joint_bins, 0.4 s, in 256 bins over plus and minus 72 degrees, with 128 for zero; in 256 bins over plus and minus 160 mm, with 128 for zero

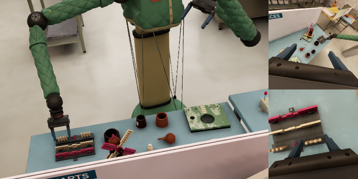R joints 57 82 -91 86 -101 33 18, 657 -790 43, 37 -5 -93, -12 -99 0, 71. L joints 56 21 -31 124 -112 88 18, 683 -37 597, 35 -74 -58, -85 -50 13, 110. Torso joints 841. Base. Camera 1935 -626 1269, -77 16 -61, 27 96 -8

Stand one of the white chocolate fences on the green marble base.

127 127 128 127 128 127 128 165 128 128 128 128 128 128 128 255 128 128 128 128
